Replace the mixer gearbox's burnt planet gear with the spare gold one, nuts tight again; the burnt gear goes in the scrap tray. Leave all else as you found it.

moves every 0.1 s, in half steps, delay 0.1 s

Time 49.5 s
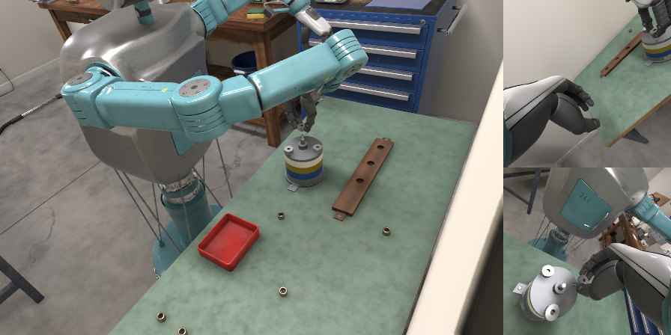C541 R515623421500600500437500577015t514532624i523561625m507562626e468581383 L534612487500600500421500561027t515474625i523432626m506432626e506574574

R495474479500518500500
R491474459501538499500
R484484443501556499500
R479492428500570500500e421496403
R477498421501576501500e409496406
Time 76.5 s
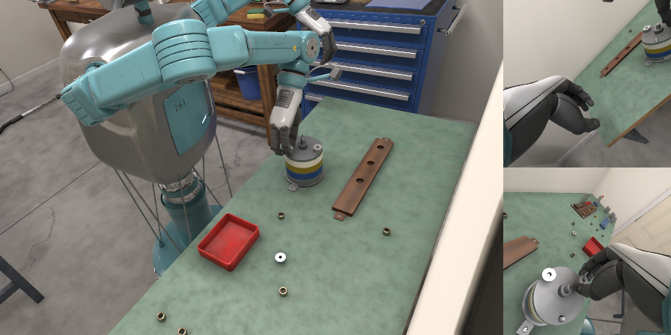C541 R506628408500600500446500416015t515531624i524560625m506561625e466558389 L534612487500600500421500561027t515474625i523432626m506432626e506574574

R500500500500408500500t501511497
R497500500500386500500t501512497i499492498m500495499e462468458
R499500499500384500500
R499500499500384500500m500495498e447480437
R499500499500382500500
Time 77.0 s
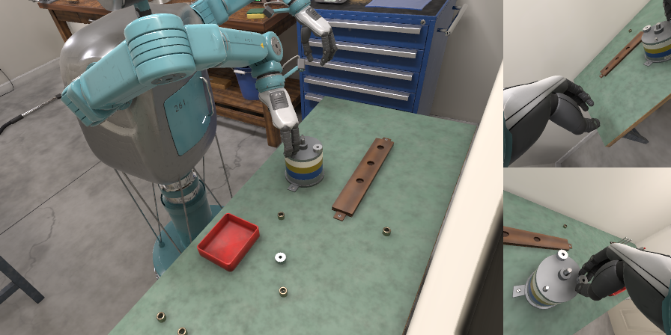C541 R506628408500600500529500404014t516531624i524560626m506560625e459552381 L534612487500600500421500561027t515474625i523432626m506432626e506574574

R499500499500382500500e427500416
R499500499500392500500t500509497i499494498m500497498
R497498500500432500500t500503499i500498499m500499499
R499498499501482501500t500499500i500501500m500500501
R500498500501544501500t500498500m500501500e527488530
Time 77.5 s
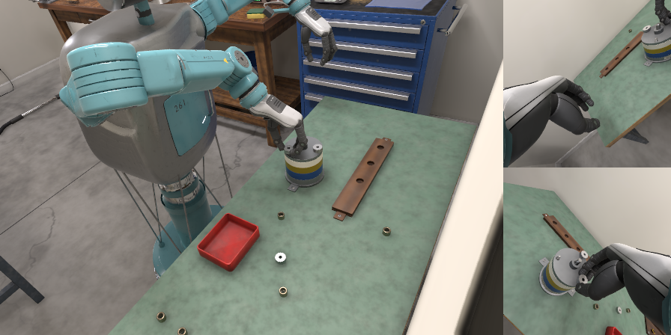C541 R505627408500600499590499457016t516531624i525562626m506562625e443553363 L534612486500600500421500561027t515474625i523432626m506432626e506574574

R501498501501592501500t500497500i499501500m500501500
R501500501500614500500t500497500i499502499m500502499e573490584
R500502500500618500500t500496500i499505499m500504499
R500500500499618499500t499498500i500505499m500504500
R501500501499618501500t499503500i500496500m500497500e551520564
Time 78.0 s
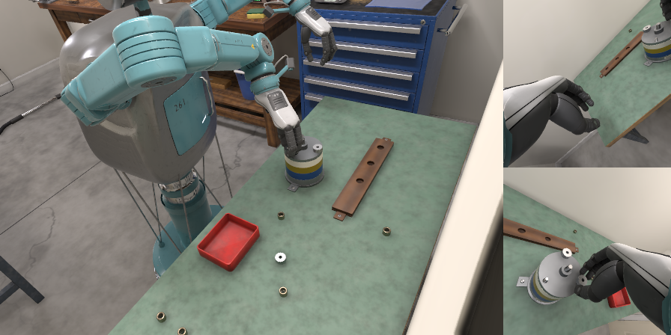C541 R505627408500600501527501404024t516527624i524566625m506565625e456551377 L534612487500600500421500561027t515474625i523432626m506432626e506574574

R503502500499616501500t499505500i500496500m500496500
R503502500500608500500t500505500i500495500m500496500
R500502500500570500500t500504500i500495500m500496500
Rt501500500i500499500m501500500
Rt501505499i499499499m500498499
